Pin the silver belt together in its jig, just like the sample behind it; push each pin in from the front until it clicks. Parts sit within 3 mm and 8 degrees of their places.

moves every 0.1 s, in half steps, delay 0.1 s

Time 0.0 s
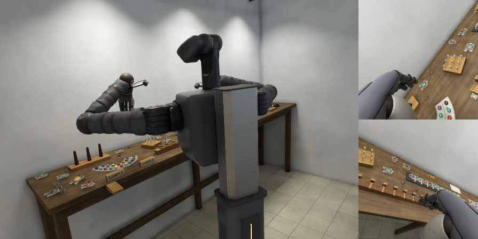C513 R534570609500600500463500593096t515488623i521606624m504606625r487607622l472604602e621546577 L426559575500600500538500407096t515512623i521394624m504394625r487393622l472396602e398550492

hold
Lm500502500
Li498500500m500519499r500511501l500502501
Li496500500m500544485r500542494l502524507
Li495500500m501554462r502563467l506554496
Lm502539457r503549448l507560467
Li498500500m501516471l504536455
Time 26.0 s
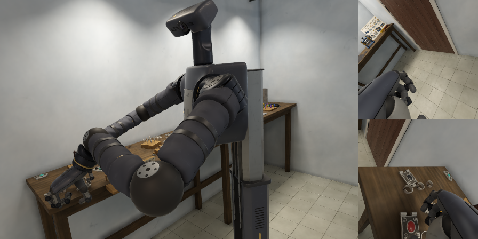C513 R373623505500600500405500533031t516516607i516579608m506543574r490540566l479539559e444559562 L419593397500600500599500514029t516483607i517423608m506456574r490460566l478461559e495549338

R502500500500552500500 L568498443500524500500
R500500500500552500500e481512456 L551498458500518500500
R500502502500552500500 L527498477500510498500
R500500500502552500500 L509500491
R500502500502552500500
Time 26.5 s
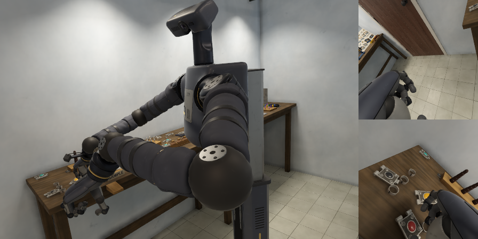C513 R374623505500600500432500574031t516516607i516579608m506543574r490540566l479539559e440563550 L430593388500600500600500500029t516483607i517423608m506456574r490460566l478461559e512541330

R500500500500550500500
R502500500500544500500
R502500500500536500500
R500500500500522500500
R500500500
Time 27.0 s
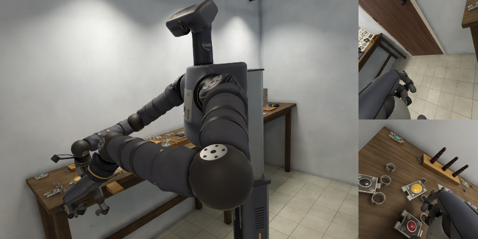C513 R374624505499600500462500593031t516516607i516579608m506543574r490540566l479539559e438565541 L430593388500600500600500500029t516483607i517423608m506456574r490460566l478461559e512541330

hold
hold
hold
Re509518491
Re520538483
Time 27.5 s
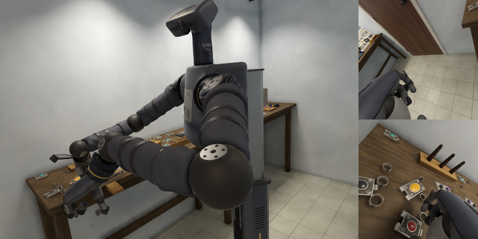C513 R374623505500600500463500593031t516516607i516579608m506543574r490540566l479539559e439567540 L430593388500600500600500500029t516483607i517423608m506456574r490460566l478461559e512541330

Re524544479
R500500500e521538477
Re521536475
Re523536473
Re522536469
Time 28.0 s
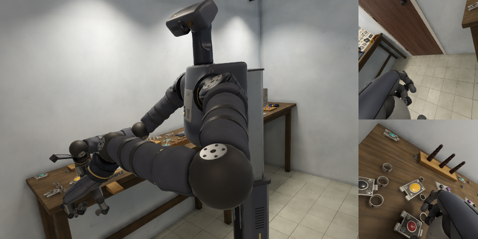C513 R374623505500600500463500593031t516516607i516579608m506543574r490540566l479539559e445577534 L430593388500600500600500500029t516483607i517423608m506456574r490460566l478461559e512541330

hold
Re507510489
hold
hold
hold
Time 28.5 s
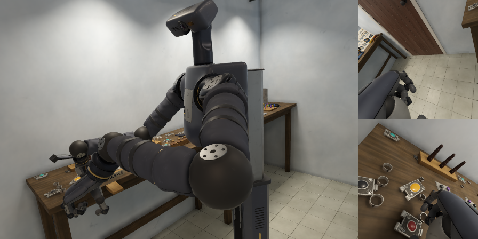C513 R374624505500600500463500593031t516516607i516579608m506543574r490540566l479539559e448581531 L430593388500600500600500500029t516483607i517423608m506456574r490460566l478461559e512541330

R500516500
R500532500500498498500
R502536500
R500528500
R500520500
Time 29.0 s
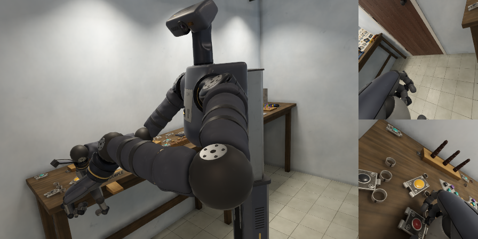C513 R374630505501600500462500593031t516516607i516579608m506543574r490540566l479539559e449582530 L430593388500600500600500500029t516483607i517423608m506456574r490460566l478461559e512541330

R500514500t500503500i500496500
Rt500505499i500495500
Ri501495500
R498502500t501505500i501495500
Rt500499500i500499500
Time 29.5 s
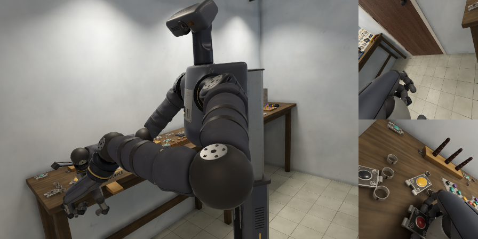C513 R374632505500600500462500593024t516520607i517573607m506543574r490540566l479539559e449582529 L430593388500600500600500500029t516483607i517423608m506456574r490460566l478461559e512541330

R500502498500500500500t500501499i500498499m500500499r500500499l500500499
Rt500504499i501496499m500500497r500500497l500500497
Rt500506499i501495499l501500497
Rm500500497r500500497
Rt501506499i501494499m500500497r500500497l501501498
Rm500500497l500500498
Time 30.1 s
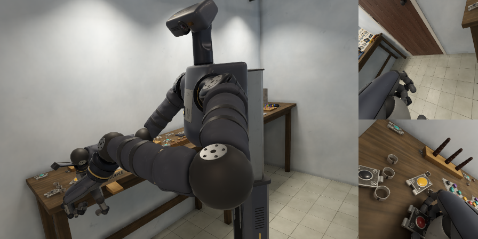C513 R374632505500600500462500593023t516520606i517573607m506543570r490540562l479540556e449582529 L430593388500600500600500500029t516483607i517423608m506456574r490460566l478461559e512541330

Rt501506499i501493499m500500497r500500497l500500498
Rm500500497l500500498e509510489
Rm500500497r500501497l500501498e517520476
Re522524467
Rm500501497r500501498l500501498e522524465
